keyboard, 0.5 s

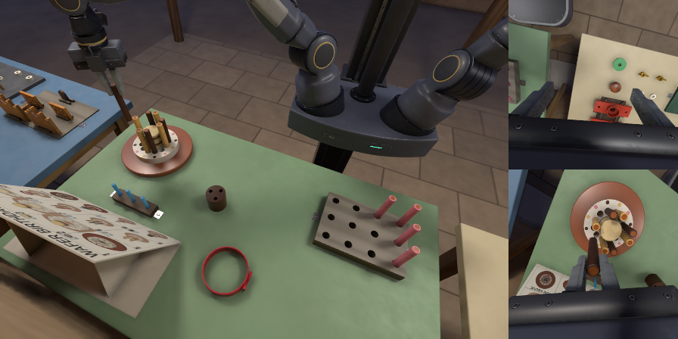R -364 403 589, 1 100 -1, 98 0 19, 17. L 718 394 290, 0 100 0, 96 0 -28, 110. Base. Camera 659, 2 78 62, 100 -3 0

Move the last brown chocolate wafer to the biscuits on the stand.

R> d2 f88 w4 x2
